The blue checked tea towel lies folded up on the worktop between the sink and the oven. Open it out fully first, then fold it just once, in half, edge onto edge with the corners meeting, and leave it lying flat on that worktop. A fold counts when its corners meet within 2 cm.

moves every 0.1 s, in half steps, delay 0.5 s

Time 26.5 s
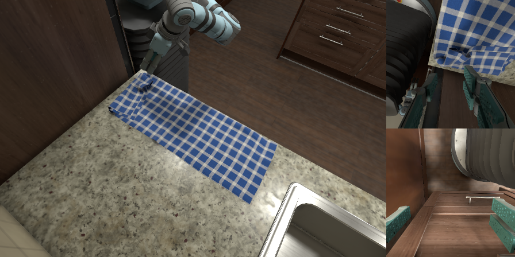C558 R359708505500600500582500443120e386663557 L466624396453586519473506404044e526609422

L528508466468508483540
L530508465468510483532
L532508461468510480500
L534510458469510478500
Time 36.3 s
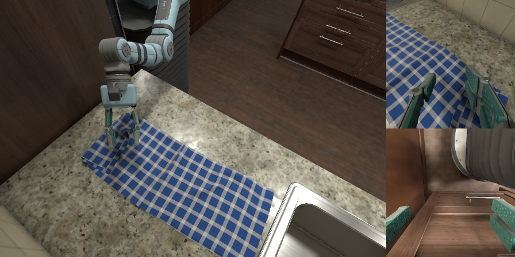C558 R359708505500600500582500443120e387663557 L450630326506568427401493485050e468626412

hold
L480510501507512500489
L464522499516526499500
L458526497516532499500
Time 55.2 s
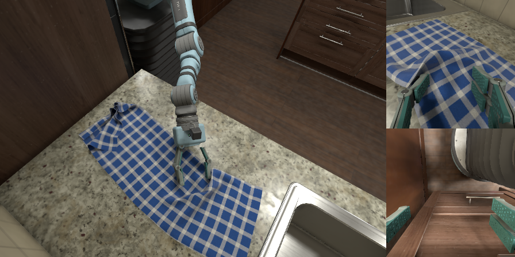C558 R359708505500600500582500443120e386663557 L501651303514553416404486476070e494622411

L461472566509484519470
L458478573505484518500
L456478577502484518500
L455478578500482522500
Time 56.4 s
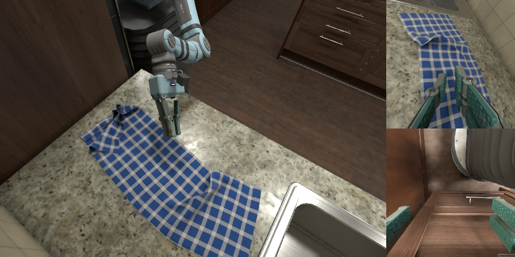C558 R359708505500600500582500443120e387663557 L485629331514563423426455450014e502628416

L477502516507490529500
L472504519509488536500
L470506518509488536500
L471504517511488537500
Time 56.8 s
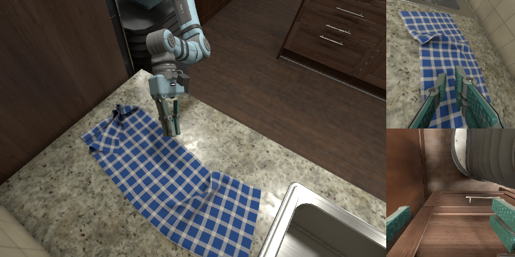C558 R359708505500600500582500443120e387663557 L485629331514563424426456449014e502628416

L473504518512488535500
L473504518513488534500
L473506518513486534500
L473506518513486534500
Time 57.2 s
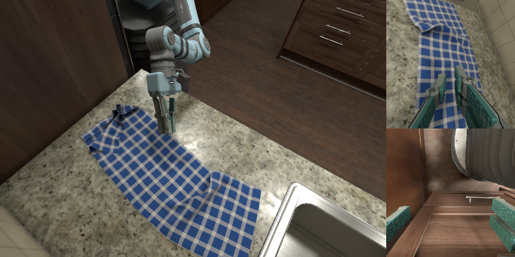C558 R359708505500600500582500443120e387663557 L480629334506569428440445442014e502627415

L473504518516486533500
L471504517516486533500
L471506517517486531500
L470506518517484531500
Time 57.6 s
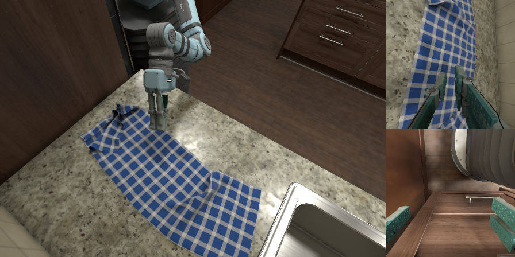C558 R359708505500600500582500443120e387663557 L473631338493575435464437431014e502626415

L469506520517484531500
L469506520518484530500
L468506522518482530500
L465506522516478526500
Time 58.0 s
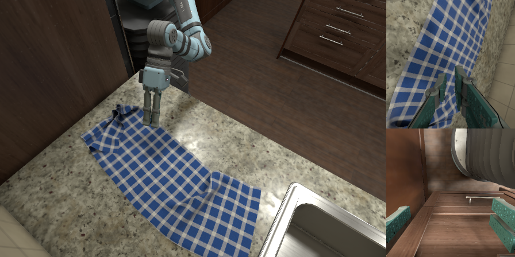C558 R359708505500600500582500443120e387663557 L468632341483579441484438423014e502625414

L464508524514476525500
L461508524516474523500
L458508525515472520500
L458508525513470519500
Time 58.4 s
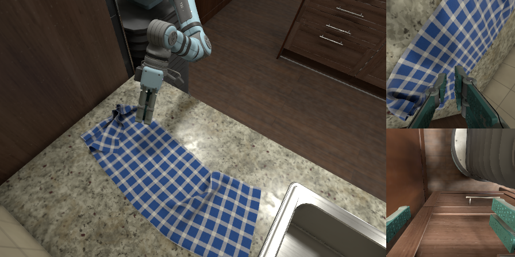C558 R359708505500600500582500443120e387663557 L461633345472581448508448415014e502625415

L460510526513470516500
L464518524515472513500
L470530518515476506500
L481548509515486496500
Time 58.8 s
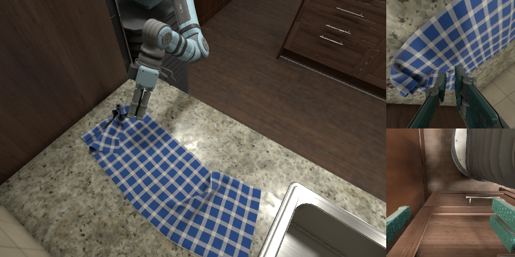C558 R359708505500600500582500443120e387663557 L453635351467581451533461414014e498629415

L491558503512496489500
L497538500507500493500
hold
L502500501
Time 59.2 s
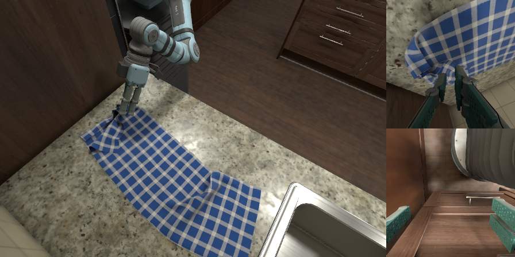C558 R359708505500600500582500443120e387663557 L445638356469582452554474420014e489634416

hold
hold
L505506503502500501500
L509510504505500503500
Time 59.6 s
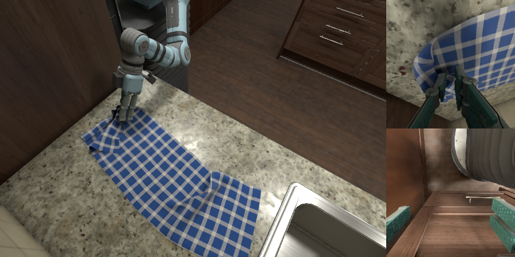C558 R359708505500600500582500443120e387663557 L443647356474587457557478421014e484636418

L512512504507500505500
L512512504507500505500
L508512503
L502508501
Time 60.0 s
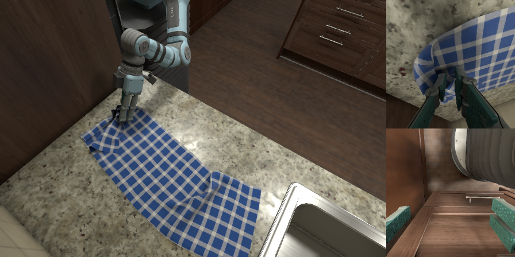C558 R359708505500600500582500443120e386663557 L444648357474587458557478421014e485637418

L500504500
hold
hold
L500504497
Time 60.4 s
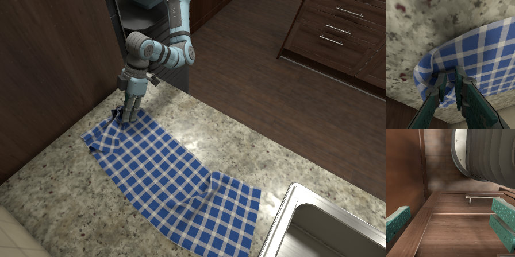C558 R359708505500600500582500443120e386663557 L446650357472588461557483420014e489637419

L500506497503500500500
hold
L500508497
hold
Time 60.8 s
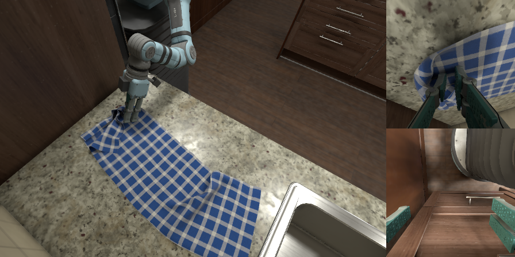C558 R359708505500600500582500443120e386663557 L446651357472588461557483420014e490637419

hold
L497510500505500503508
L495512504507500507516
L495512504508500506500
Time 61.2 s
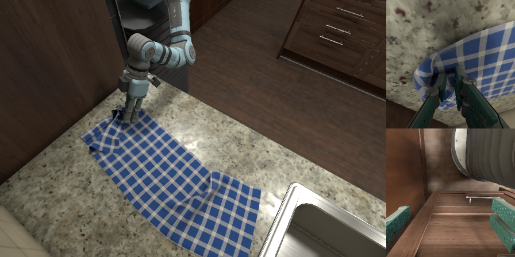C558 R359708505500600500582500443120e387663557 L446651357472588462557483420014e489637419

L496512502507502505512
L495512504507502505500
L494512505507500505508
L493512507
L493512507505500503508
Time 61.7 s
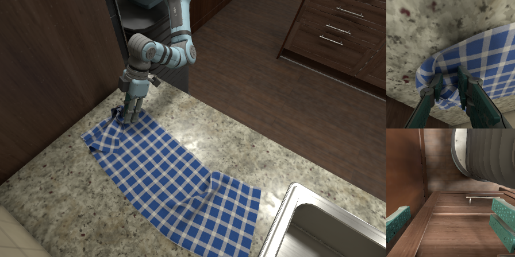C558 R359708505500600500582500443120e387663557 L445651358469588465558488419031e490636418

L493512507
L494510505506500502506
L491510506
L491510506505500503507
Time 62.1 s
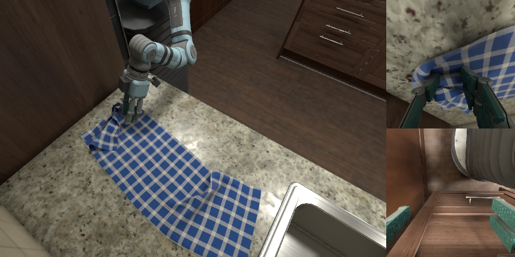C558 R359708505500600500582500443120e386663557 L444651359468588467558490419046e490636418

L491510509
L493508507503500502506
L493508507
L493508507503500502506
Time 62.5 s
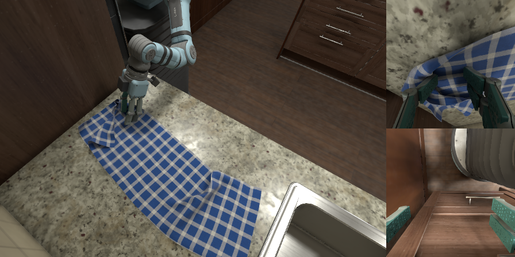C558 R359708505500600500582500443120e386663557 L443652360467589468558492419057e489637419

L493508507
L493508507502500501507
L491508509
L491508506502502501506
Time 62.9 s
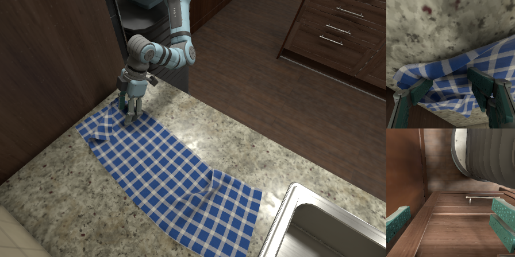C558 R359708505500600500582500443120e386663557 L442652362466589469558494419072e489637419

L491508506
L492506504502500501507
L493506507
L493506507502500501500
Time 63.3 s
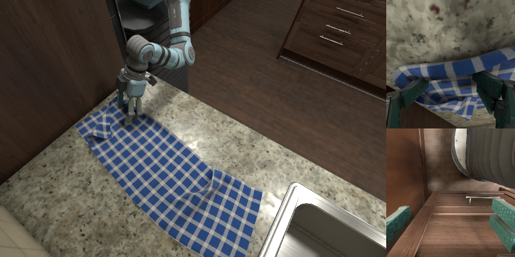C558 R359708505500600500582500443120e387663557 L440653363465589470558495419088e488639420

hold
hold
hold
hold
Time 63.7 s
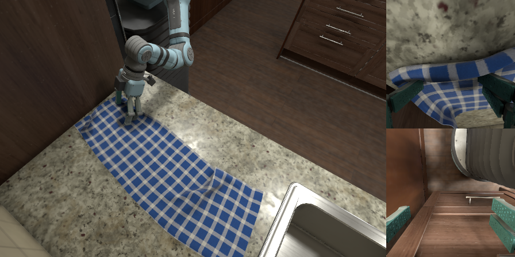C558 R359708505500600500582500443120e387663557 L439655365465589470558496419103e487639421

hold
L502464494497512508490
L510426490492522511490
L536416486487526508460
L560426484487526501460
L576438482488524496467
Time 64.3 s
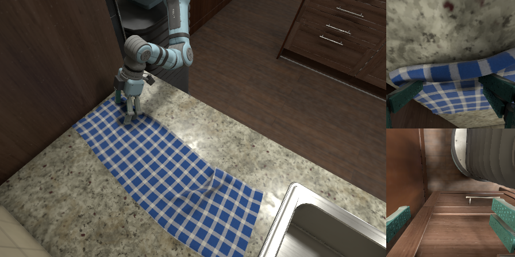C558 R359708505500600500582500443120e387663557 L438655365465589471558496418104e487640421

L585442479487524494500
L584448481489524492500
L584448481489522492500
L584448481489522492500
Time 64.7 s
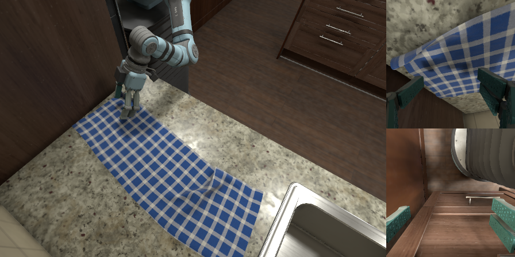C558 R359708505500600500582500443120e386663557 L443641363457585471545493411082e497630416

L579450482489520492500
L548470490492512494500
L517490497
hold
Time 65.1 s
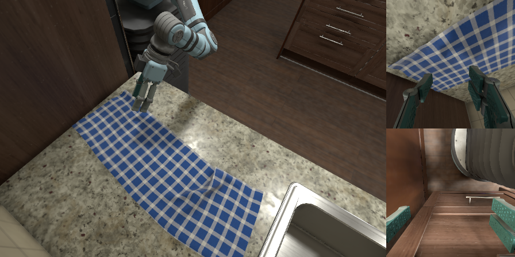C558 R359708505500600500582500443120e386663557 L461629359455585472528483405060e512617415

hold
hold
L507498493488502489460
L516494484479504478460
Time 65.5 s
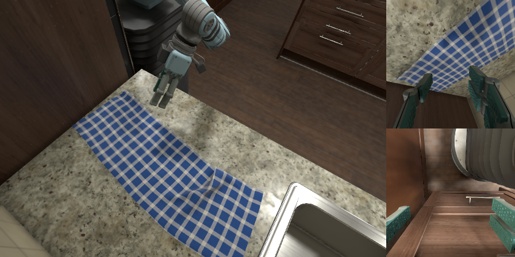C558 R359708505500600500582500443120e386663557 L474621356455585471515476404060e517611415

L520492482473506472460
L519494484472506473469
L520494482472506473500
L521494480475506473500
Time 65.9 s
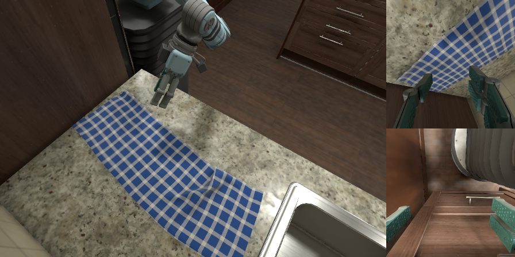C558 R359708505500600500582500443120e386663557 L474621356456585471515475404060e517611415

L522494479475506473500
L523494477476508471500
L526492477479508471500
L526492477479508471500
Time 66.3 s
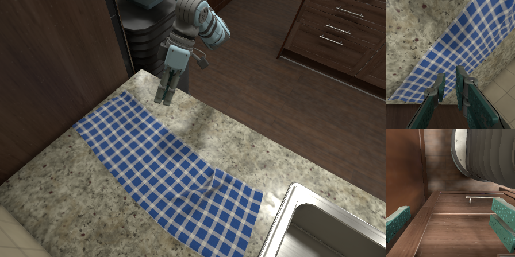C558 R359708505500600500582500443120e387663557 L478620352471585455504454411014e517612416

L527492475480510469500
L528492473481510467500
L532492471484510467500
L532492471484510467500
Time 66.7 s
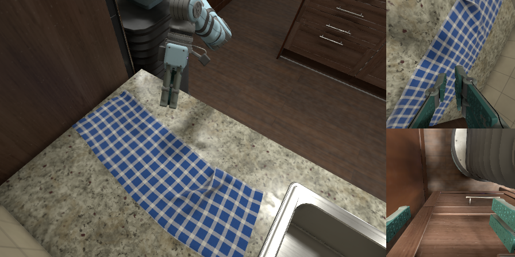C558 R359708505500600500582500443120e386663557 L483618347485580442488440421014e518613417

L529492472484510467500
L529492472484508467500
L532492471482508466500
L532492471482510466500
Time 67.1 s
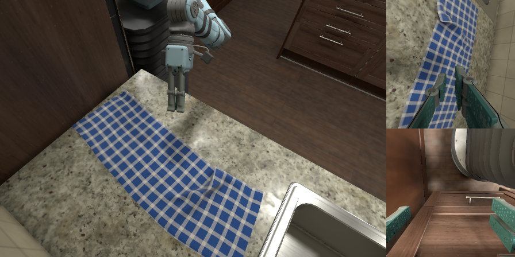C558 R359708505500600500582500443120e386663557 L490616342499573432468435431014e517614417

L533494470484510467500
L535492468484510467500
L538490466485510465500
L540490464490510466500
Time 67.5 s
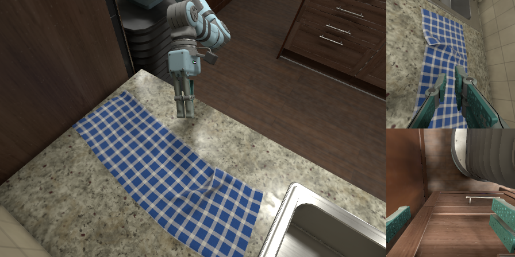C558 R359708505500600500582500443120e386663557 L496615335510564424448438441014e518616418

L542490461494512467500
L545488460498512464500
L545488460499510463500
L546488459499510463500
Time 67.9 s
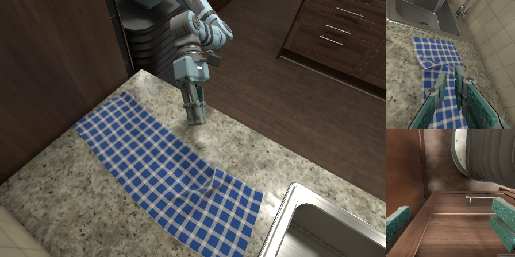C558 R359708505500600500582500443120e386663557 L504613328518551416429448453014e520616420

L544488458501510464500
L544490458501510464500
L542500461503510468500
L537514468506510475500
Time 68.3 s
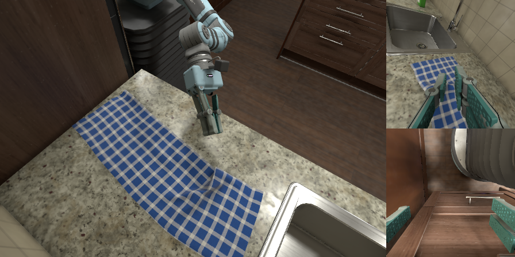C558 R359708505500600500582500443120e386663557 L513611320523543413414467461014e519615418

L523538482504506488500
L509554494501502498500
L503540500502500501500
hold
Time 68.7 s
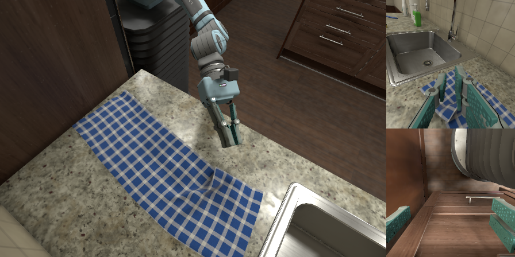C558 R359708505500600500582500443120e386663557 L524609310527538411405494469014e514613415

hold
hold
R500504500 L499504502
R500514500e500516500 L500516500e502516501
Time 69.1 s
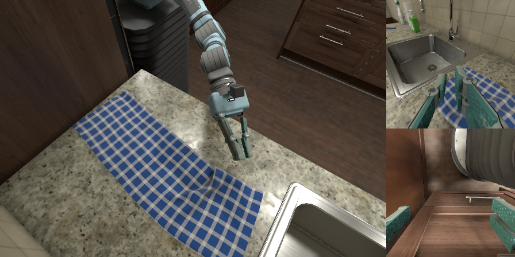C558 R359708505500600500582500443120e386663557 L527617307526538411404500472014e514615415

R500530500e500534500 L500532500e500532500
R500544500e500544500 L500546500e502544501
R500554500e504544501 L500552500e503548502
R500548500e502542501 L500546500e502544501
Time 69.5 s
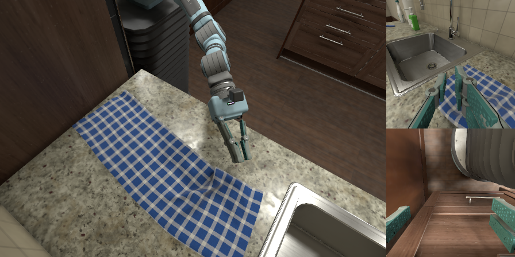C558 R359708505500600500582500443120e387663557 L527618307526539412404500472014e514615415

R502542501e502542501 L500542500e500542500
R500538500e500540500 L500538500e500540500
R500540500e500540500 L499538502e502540501
R500538500e497540500 L499538502e502540501
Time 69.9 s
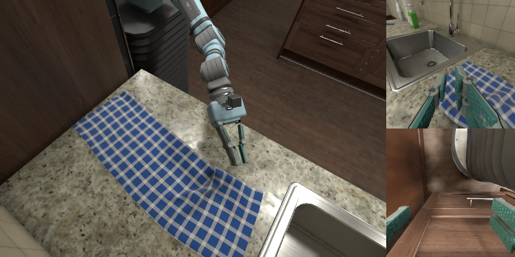C558 R359717505500600500582500443120e387670557 L527627307526539412404500471014e514623415

R500528500e494542501 L500528500e500536497
R500512500e496526499 L500510500e500520497
L500502500
hold
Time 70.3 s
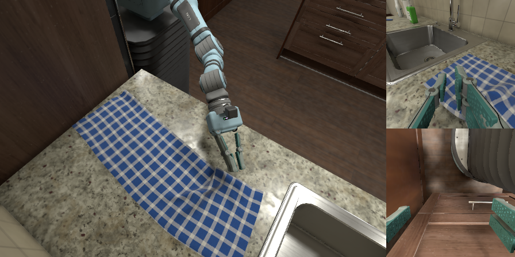C558 R359726505500600500582500443120e387679557 L527636307526539412404500472014e514632415

hold
hold
L498518499
L497536498
